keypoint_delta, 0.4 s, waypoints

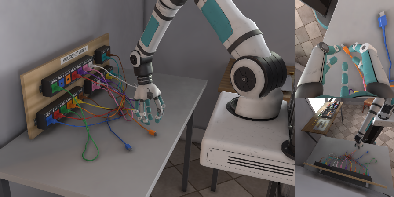R 32 639 1203, 19 96 -20, -67 27 69, 46, tips 0 -31 147, 29 -9 147, 18 25 147, -18 25 147, -29 -9 147. Base. Camera 707, 1 41 91, 100 -3 0

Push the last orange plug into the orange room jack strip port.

R506521493463522543473494525t500504499i495501500m497495499r503495499l505501499 B500500500
